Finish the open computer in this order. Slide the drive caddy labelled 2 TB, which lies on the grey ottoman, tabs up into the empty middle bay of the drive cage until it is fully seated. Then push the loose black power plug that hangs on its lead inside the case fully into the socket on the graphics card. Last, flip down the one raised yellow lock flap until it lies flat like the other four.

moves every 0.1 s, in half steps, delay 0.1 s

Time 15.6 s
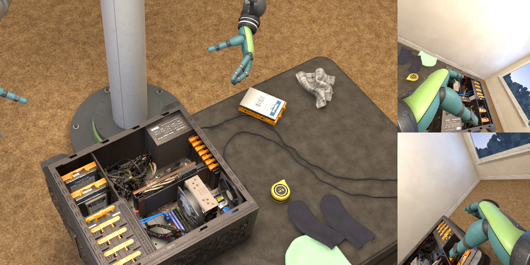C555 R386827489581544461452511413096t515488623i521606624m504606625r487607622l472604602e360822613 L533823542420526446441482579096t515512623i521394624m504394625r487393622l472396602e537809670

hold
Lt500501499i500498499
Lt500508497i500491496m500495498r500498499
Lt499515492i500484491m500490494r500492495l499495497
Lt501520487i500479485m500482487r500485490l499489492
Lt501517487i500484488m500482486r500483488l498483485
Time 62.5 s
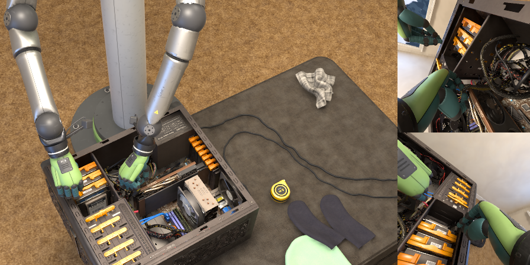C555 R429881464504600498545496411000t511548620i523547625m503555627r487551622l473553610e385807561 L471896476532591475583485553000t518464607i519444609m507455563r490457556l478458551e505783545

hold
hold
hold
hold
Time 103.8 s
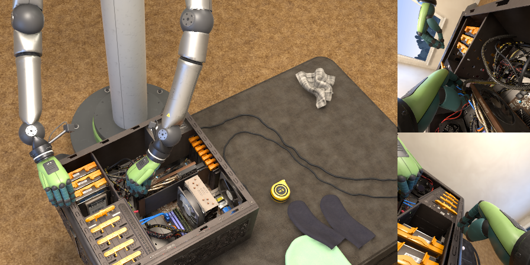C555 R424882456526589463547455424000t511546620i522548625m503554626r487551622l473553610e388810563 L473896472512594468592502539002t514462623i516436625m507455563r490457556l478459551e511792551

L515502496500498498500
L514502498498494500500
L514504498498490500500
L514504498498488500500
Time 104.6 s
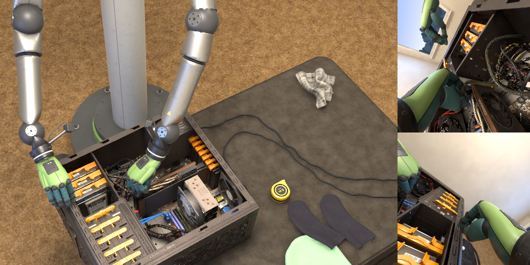C555 R424882456526589463547455424000t511546620i522548625m503554626r487551622l473553610e388810563 L474896472514594468587504549002t513463623i516437625m507455563r490457556l478459551e515791551

L512512498
hold
L514514498
L514516498t499478491i507539479
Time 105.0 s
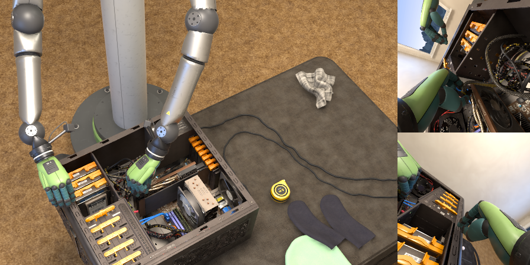C555 R424881456526589463547455424000t511546620i522548625m503554626r487551622l473553610e388810563 L473896472514594468587504550003t513464623i516437625m507455563r490457556l478459551e514792551

Lt506471486i506536483
hold
L514516498500500500500
hold
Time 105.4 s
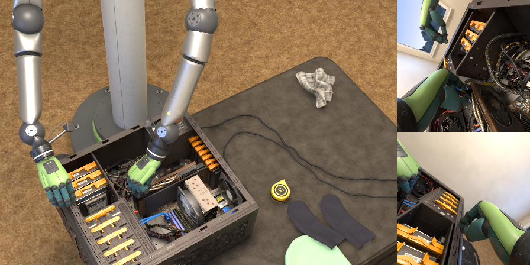C555 R425881456526589463547455424000t511546620i522548625m503554626r487551622l473553610e389810563 L474896472515594468586504550001t516462622i515435626m507455563r490457556l478459551e514792551

hold
L502504500
L496494501498502500500
L489486508493506507500
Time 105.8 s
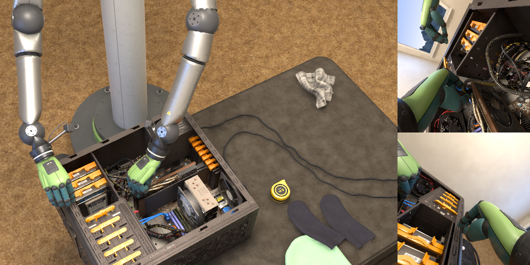C555 R424882456526589463547455424000t511546620i522548625m503554626r487551622l473553610e388810564 L473895472514594468587504550002t520462622i515436626m507455563r490457556l478459551e516791551

L484482512486512514500
L482484513481518519500
L480488513476520523500t498470486i507535483
L482492513474520524500e510566564
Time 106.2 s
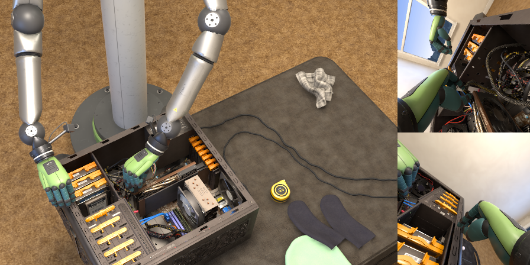C555 R424882456526589463547455424000t511546620i522548625m503554626r487551622l473553610e388809563 L467891475495588453590524536003t517465623i515439626m507455563r490457556l478459551e525799559

L486494512474518522500e491558555
L488496510476516521500t502467484i507533484
L486498510476516521500
L487498508479512517500
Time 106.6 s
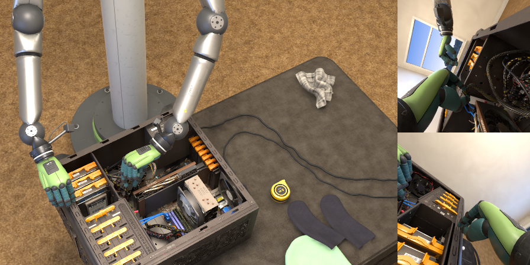C555 R425882456526589463547455424000t511546620i522548625m503554626r487551622l473553610e388810563 L464890477476577441589542519003t514465624i515439625m507455563r490457556l478459551e521808568

L491498507486508512500t503475489i505525489
L495498503493504507500t502491497i502509497
Lt501501500i500499500
L498500500t501501500i500498500
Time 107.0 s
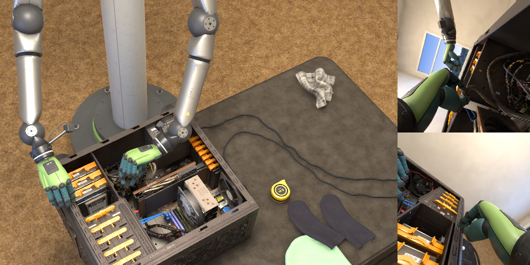C555 R424882456526589463547455424000t511546620i522548625m503554626r487551622l473553610e388810564 L463890477471573438587547515006t514468624i516439625m507455563r490457556l478459551e516810568

Lt501500500i499498500
Lt500501500i499498500
Lt500505500i499495500m500500502r500501501l500501501
Lt500509500i500492500r500501502l501502503
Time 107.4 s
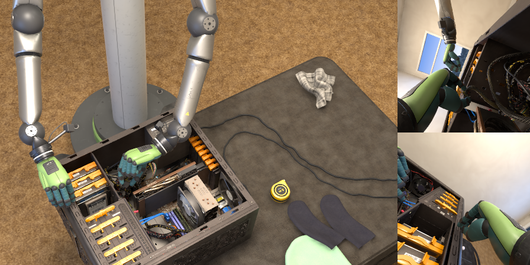C555 R424882456526589463547455424000t511546620i522548625m503554626r487551622l473553610e388810564 L463890477471573438587547515013t515472624i515434626m507455564r490458556l478459552e516809568

Li500494500m500501507r500502506l500502505
Lt500504500m499500506r500501504l500501503
Lt501500500m499500506r500503504l500500502
Lt500499500m500500502r500502503l501500502
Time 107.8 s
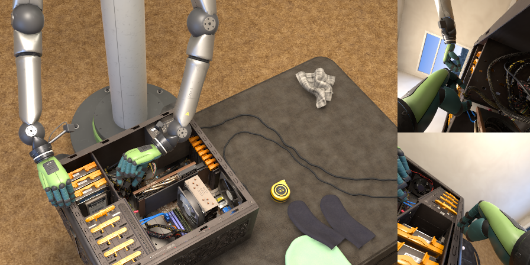C555 R424882456526589463547455424000t511546620i522548625m503554626r487551622l473553610e388810563 L463890477472573438587547515020t515478624i515429626m506456570r490460561l478461555e516809568

Li500501500m500500502r500501503
Lm500500502
L500498502m500500502r500499502l500500502
L503492507m500500502
L508484515l500500502
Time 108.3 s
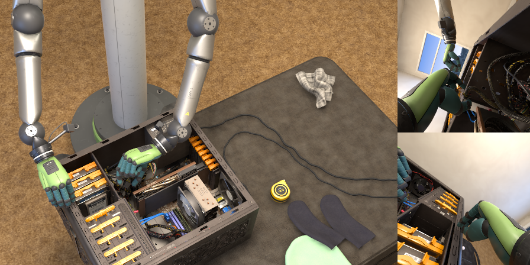C555 R424882456526589463547455424000t511546620i522548625m503554626r487551622l473553610e388810563 L463889478472573438587547515019t515477624i515429626m506456573r490460565l479461558e519810569

L509478522499502496500r500500501
L506476523499504492500
L505476517498504489500
L506480515498504488500
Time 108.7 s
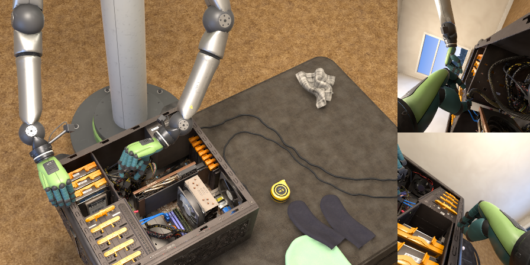C555 R424882456526589463547455424000t511546620i522548625m503554626r487551622l473553610e388810563 L465885481474574437589543513019t515477624i515430626m506456574r490460566l479461560e532809573

hold
Rt501500501 L500496502498500498500
L500500500
Ri500499499 L500500500500500500500
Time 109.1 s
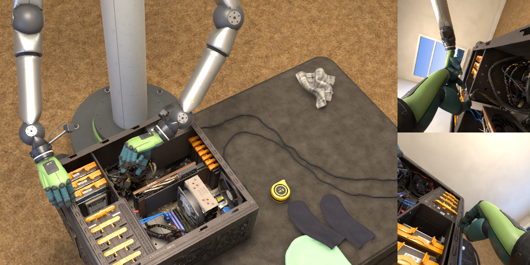C555 R424882456526589463547455424000t511546621i522549625m503554626r487551622l473553610e388810564 L465883483477574436591539512019t515477624i515430626m506456574r490460566l479461560e536809574

hold
hold
Ri499499500 Lt500504501i499495501
Rt501499500 Lt500514502i499483502
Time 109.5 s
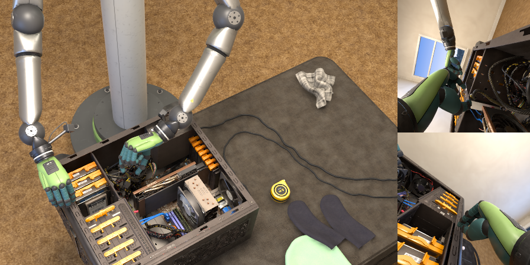C555 R424882456526589463547455424000t511547621i523549625m503554626r487551622l473553610e388810563 L465883483477574437591539512019t515477624i515429626m506456574r490460566l479461560e535808574

Lt500526501i500473500
Lt501529498i501472497
Lt500521497
Lt500511497
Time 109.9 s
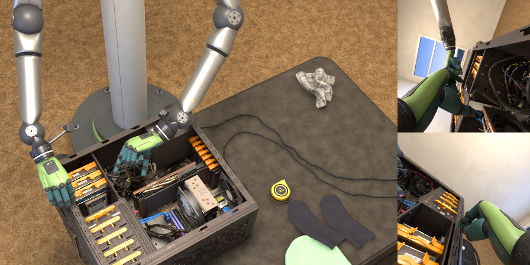C555 R424882456526589463547455424000t511546621i522549625m503554626r487551622l473553610e388810563 L465883483477574437591539512063t515505625i515399625m506456574r490460566l479461560e535808574

Ri500499500
hold
hold
hold
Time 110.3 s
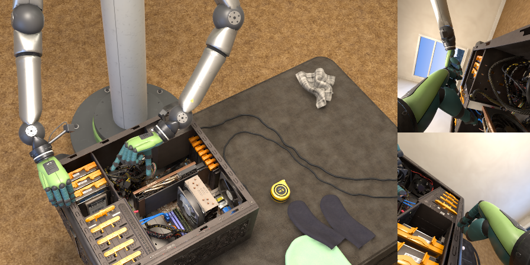C555 R424882456526589463547455424000t511546621i522548625m503554626r487551622l473553610e388810563 L465883483477574437591539512071t515512623i515396624m506456574r490460566l479461560e535808574

hold
hold
Rt501500500
hold
hold
hold
hold
hold
Ri501500500
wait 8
Ri499500500
hold
hold
hold
Ri500499500
Lt500490502i499504501
L500502498t500485502i499510501
L501504496t500485499i500512501
L499504496t500489493i500509498
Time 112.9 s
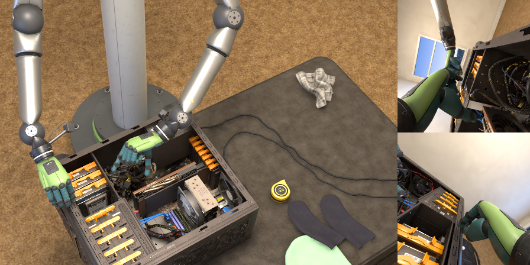C555 R424882456526589463547455424000t511546621i522548625m503554626r487551622l473553610e388810563 L466883483477574437591539512055t515501625i514405626m506456574r490460566l479461560e535809574

L499504496t500490487i500508491
L499504496t501490485i501511484
L499504496502498498500t501490489i501510485
L498504498t501487494i501510491
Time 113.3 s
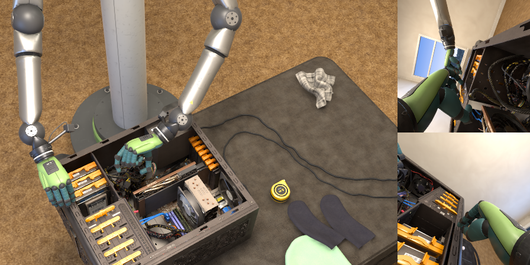C555 R424882456526589463547455424000t511546621i522548625m503554626r487551622l473553610e388810563 L465884481478574437592538512031t516485609i516421611m506456574r490460566l479461560e533809573

L498504498t501490498i501510497
L498504498t501496499i501506499
L499504496i501505499
L501504496i500502500
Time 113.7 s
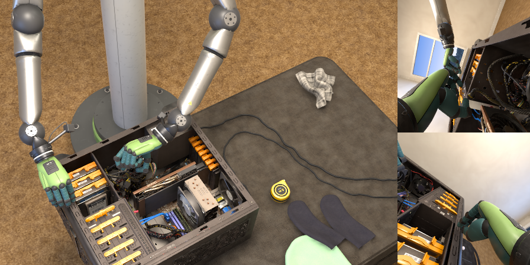C555 R424882456526589463547455424000t511546621i522548625m503554626r487551622l473553610e388810563 L465885481478575437592538513018t517476607i517430608m506456574r490460566l479461560e532809572

L501504496
L499504496i500501500
L499504496500500498500t500494498i501507497m500500499r500499498l500500499
L499502496t500497500i500501500m500500501r500499500l501500500
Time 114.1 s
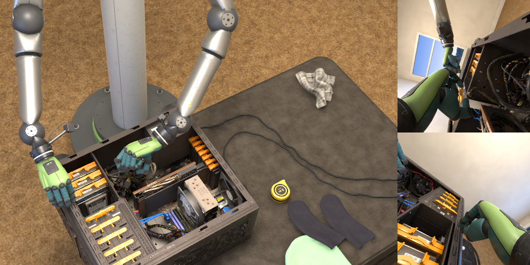C555 R424882456526589463547455424000t511546621i522548625m503554626r487551622l473553610e388810563 L465886480478575437592537513016t517476606i517434607m506456574r490460566l478461559e530809571

L499504496i500498501m500500501
L498504498500498500500t500501501r500500501l500500501
L499504496
L499504496
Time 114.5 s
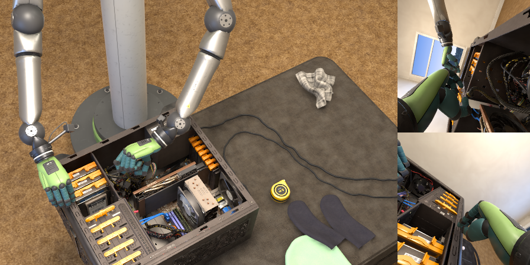C555 R424882456526589463547455424000t511546621i522548625m503554626r487551622l473553610e388810563 L465887479479575437592537514015t517474606i517432608m506456575r490459566l479461560e529809571

L499504496
L499508496
L495510493
L496512489
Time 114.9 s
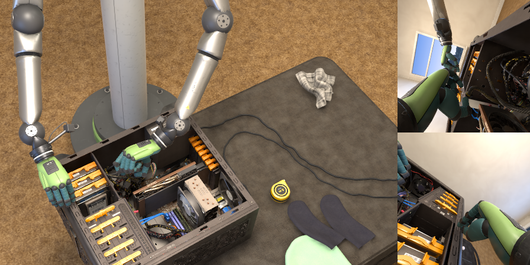C555 R424882456526589463547455424000t511546621i522548625m503554626r487551622l473553610e388810563 L464888478479575437592537514015t517474606i517432608m506456575r490459566l478461560e525809570

L496512489
L496512489
L495512491
L497510493
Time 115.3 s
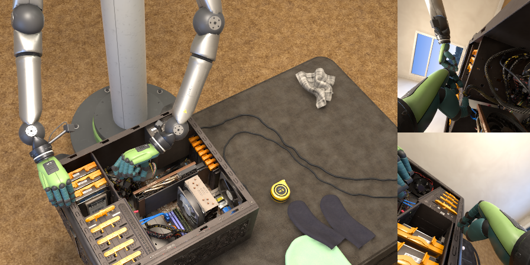C555 R424882456526589463547455424000t511546621i522548625m503554626r487551622l473553610e388810563 L463891476479575437592537514015t517474606i517432608m506456575r490459566l478461560e518809567

L499508494
L499504496
hold
hold
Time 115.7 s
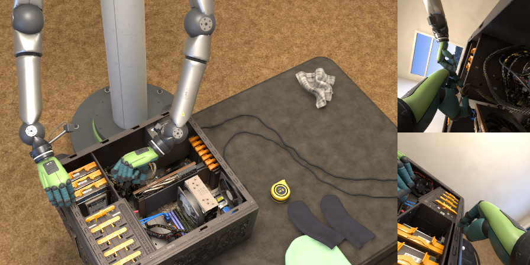C555 R424882456526589463547455424000t511546621i522548625m503554626r487551622l473553610e388810563 L462892475479575437592537514015t517474606i517432608m506456575r490459566l478461560e514808566

hold
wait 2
L502502500
hold
hold
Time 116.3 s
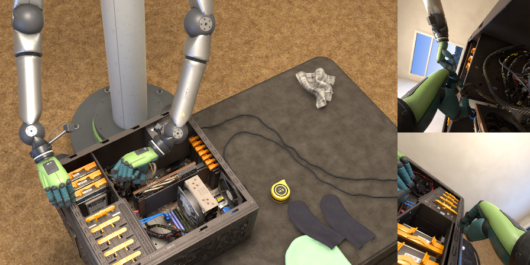C555 R424882456526589463547455424000t511546621i522548625m503554626r487551622l473553610e388810563 L463892475479575437592537514015t517474606i517432608m506456575r490459566l478461560e514808566

hold
hold
L500502500
hold
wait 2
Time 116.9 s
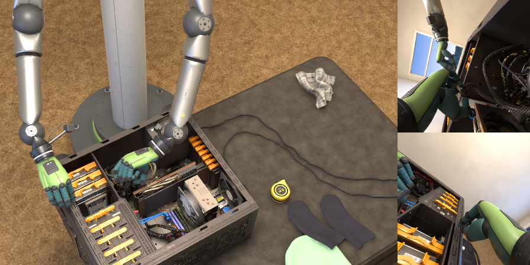C555 R424882456526589463547455424000t511546621i522548625m503554626r487551622l473553610e388810563 L463893475479575437592537514015t517474606i517432608m506456575r490459566l478461560e513808566

Lt500495500i500505500
hold
Li500505500
Li501505500
Li501505500
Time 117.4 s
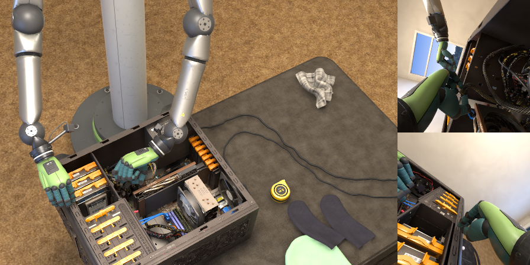C555 R424882456526589463547455424000t511546621i522548625m503554626r487551622l473553610e388810563 L463893475479575437592537514008t517469606i518437608m506456575r490459566l478461560e513808566

Lt501498500i501506500
Lt500499499i500503498
L500500500t501491496i502509494m500500497r500500498l501500498
Lt502484491i503515489r500500497l501500497
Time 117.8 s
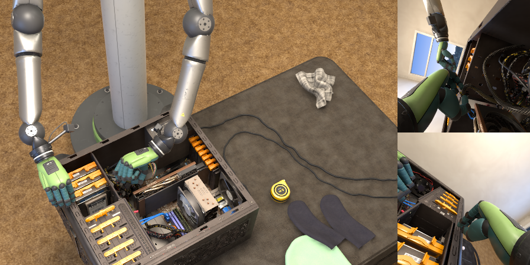C555 R424882456526589463547455424000t511546621i522548625m503554626r487551622l473553610e388810563 L463893475479575437592537514006t517469606i518440608m506456574r490459566l479461560e513808566

Lt502482490i504518488m500500497
Lt502482490i503520487m500500497r500500497l501500497
Lt502481490m500500497r500500497
Lm500500497l500500498
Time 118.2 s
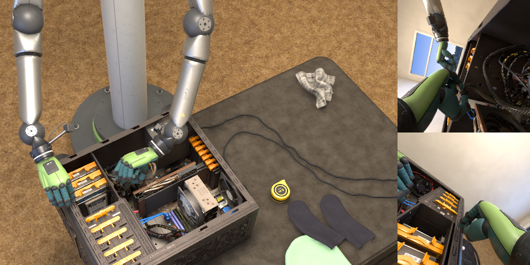C555 R424882456526589463547455424000t511546621i522548625m503554626r487551622l473553610e388810563 L463893475479575437592537514006t517468607i518439609m506456570r491460562l480461556e513808566

Lm500500497r500500497l500500498
hold
L502500498503496496500m500500497r499500497l500499498
L505502497508490491500
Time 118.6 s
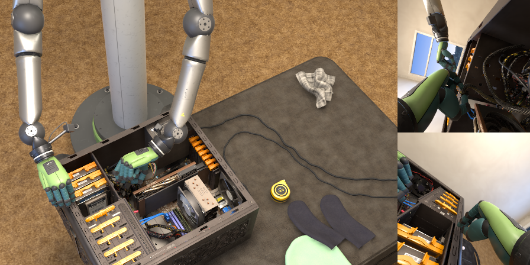C555 R424882456526589463547455424000t511546621i522548625m503554626r487551622l473553610e388810563 L463893475480576438592536515006t517468607i518439609m506456566r490460559l479460553e514808566

L509502495512484486500m500500497r500499498l500499498
L511502496515480484500
L513502494517478482500
L513502494517478482500m500499499r499499499l500499499
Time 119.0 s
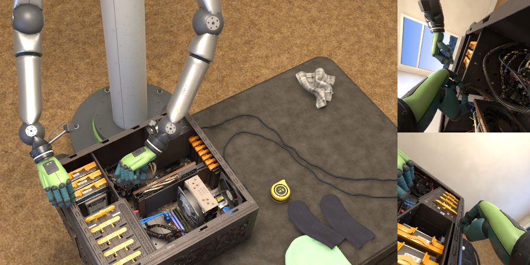C555 R424882456526589463547455424000t511546621i522548625m503554626r487551622l473553610e388810563 L466893474498584445592523532006t517468607i518440609m506456563r491459557l479459552e521806565

L513502492515478482500
L516504490515478482500
L516506488515478480500r500498499
L518508487514478478500
